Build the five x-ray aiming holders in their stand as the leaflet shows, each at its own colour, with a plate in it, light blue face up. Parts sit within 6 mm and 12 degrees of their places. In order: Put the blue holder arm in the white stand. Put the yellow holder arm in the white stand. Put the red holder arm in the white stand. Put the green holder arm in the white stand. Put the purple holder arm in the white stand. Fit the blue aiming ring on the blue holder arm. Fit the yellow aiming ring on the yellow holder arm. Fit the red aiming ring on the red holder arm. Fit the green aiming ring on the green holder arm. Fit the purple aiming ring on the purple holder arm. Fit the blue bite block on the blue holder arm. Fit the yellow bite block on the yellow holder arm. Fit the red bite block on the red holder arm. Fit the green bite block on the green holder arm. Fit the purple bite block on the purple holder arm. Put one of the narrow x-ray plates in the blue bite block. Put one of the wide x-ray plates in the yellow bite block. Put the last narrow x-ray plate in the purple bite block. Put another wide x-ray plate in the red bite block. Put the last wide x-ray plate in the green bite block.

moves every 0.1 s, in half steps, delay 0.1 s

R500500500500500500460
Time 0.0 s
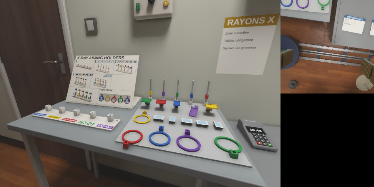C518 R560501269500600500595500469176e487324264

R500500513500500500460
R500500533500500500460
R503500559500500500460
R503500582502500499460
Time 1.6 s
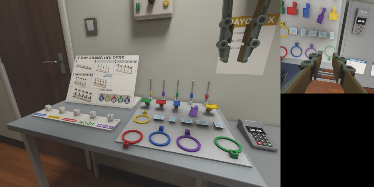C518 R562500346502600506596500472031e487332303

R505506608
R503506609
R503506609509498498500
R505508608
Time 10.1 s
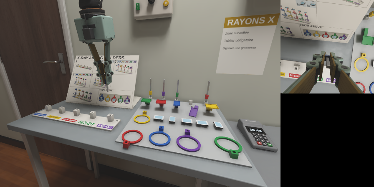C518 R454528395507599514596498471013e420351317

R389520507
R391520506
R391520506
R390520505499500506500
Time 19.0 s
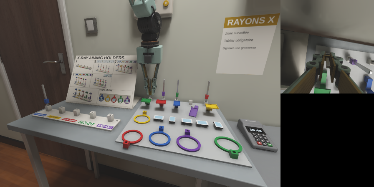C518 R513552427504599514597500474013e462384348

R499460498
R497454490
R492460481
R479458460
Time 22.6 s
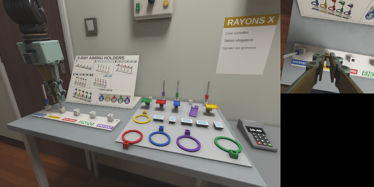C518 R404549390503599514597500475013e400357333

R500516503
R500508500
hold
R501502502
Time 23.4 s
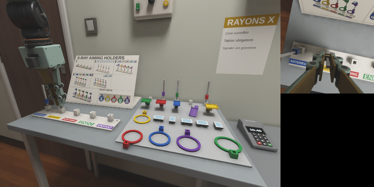C518 R404552390503599514597500477027e400358335

hold
R499498496
R494496479
R491494459
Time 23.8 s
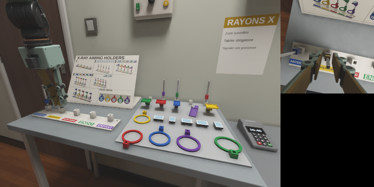C518 R403551387503599514597500477030e400358334

R501490439
R521488426
R556488439
R588492460497502500500
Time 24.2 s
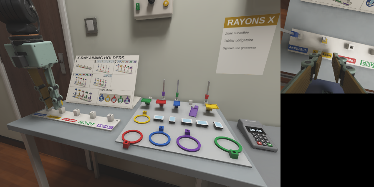C518 R409549375503599516597501477030e403353325

R602496482
R603494496
R609494507
R615498507
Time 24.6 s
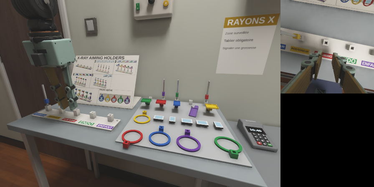C518 R434547373502599514597502476030e417353322

R616500506499500496500
R618502505
R616500503
R617502508499502496500
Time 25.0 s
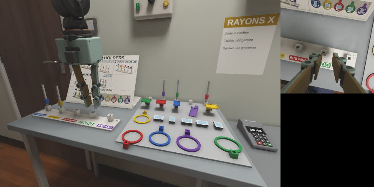C518 R456547374501599515597502477030e432355320

R616502506
R615500507
R615498507
R615500507
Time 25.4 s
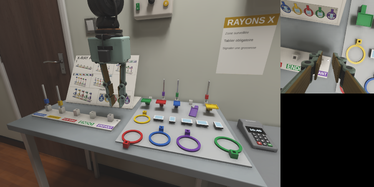C518 R480546375501599514597503476030e445359319

R615500507498502494500
R613498509
R614498510501502494500
R616498509
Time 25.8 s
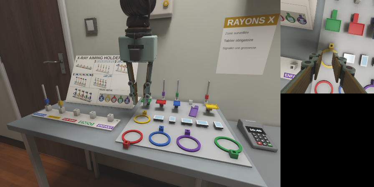C518 R505546377501599514597502475030e458364319

R614498510
R614498510499502496500
R614498510
R613498509
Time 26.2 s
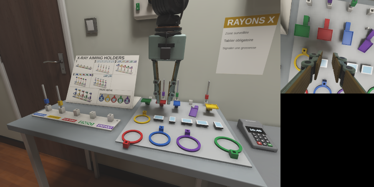C518 R530545378501599513597502475030e471370319

R613498511502502496500
R612498514
R610500521
R609502529501502494500
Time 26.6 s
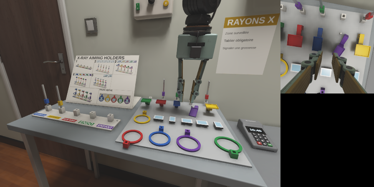C518 R554544381501599514597502474030e484379320

R603506542
R598508551
R583508557
R564512559
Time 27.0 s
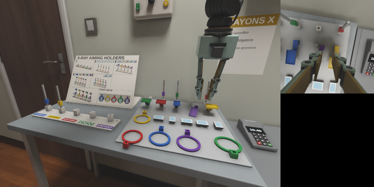C518 R577546392501599513596502473030e496392326

R544508550
R528506536
R512502521
hold
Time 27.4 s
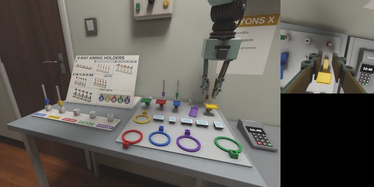C518 R582547399503599513596501473030e500399330

hold
hold
R504510515
R508518527500498500500
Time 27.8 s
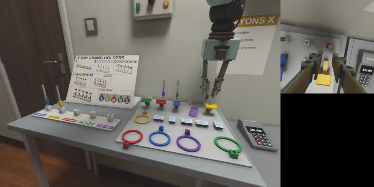C518 R583548401504599514596500473030e499399331

R509524534
R508520529500498497500
R504514522
R504510515502500499500
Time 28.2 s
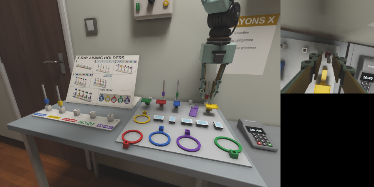C518 R584552406504599513597500475030e501405335

hold
hold
R500500500502500499470
R500500500
